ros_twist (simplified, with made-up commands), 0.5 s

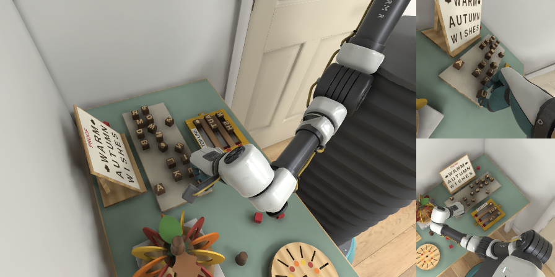R 460 -284 36, 0 0 -100, -25 -97 0, 8, tips 15 30 125, 16 62 126, 6 43 74, -10 41 66, -22 39 59. Base. Camera 707 -90 597, -50 -38 -78, -68 73 8

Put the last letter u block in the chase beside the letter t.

twist: {linear: {x: 0.000, y: 0.001, z: 0.034}, angular: {x: 0.00, y: 0.00, z: 0.00}}
gripper: {position: 0.000}
thumb: {thumb_x: 0.002, thumb_y: 0.027, thumb_z: -0.007}
index: {index_x: 0.004, index_y: -0.021, index_z: -0.008}
middle: {middle_x: 0.000, middle_y: 0.001, middle_z: -0.010}
ring: {ring_x: 0.000, ring_y: 0.000, ring_z: -0.009}
little: {little_x: 0.002, little_y: 0.000, little_z: -0.006}
cmd_vel: {linear: {x: 0.000, y: 0.000}, angular: {z: 0.000}}
